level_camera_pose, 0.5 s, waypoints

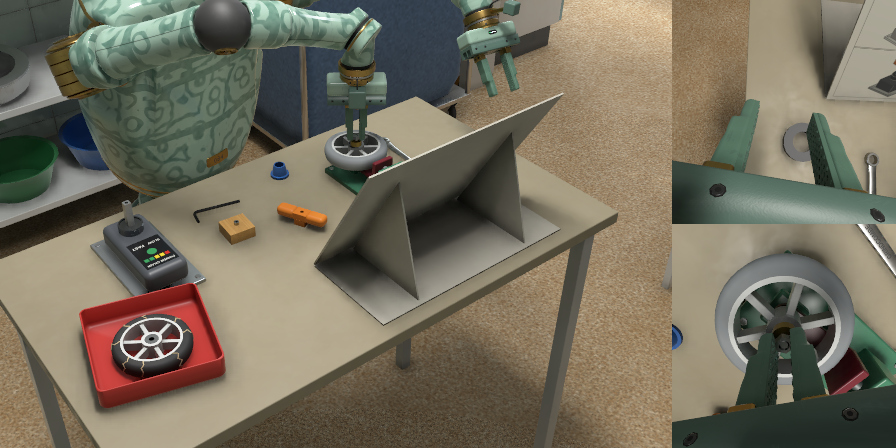R 29 885 1495, -1 100 0, 100 1 1, 12. L 319 823 1558, 29 77 -57, -89 0 -45, 41. Camera 1799, -1 60 80, 100 1 0
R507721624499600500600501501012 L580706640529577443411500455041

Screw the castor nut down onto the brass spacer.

R507721624499600501587500550027
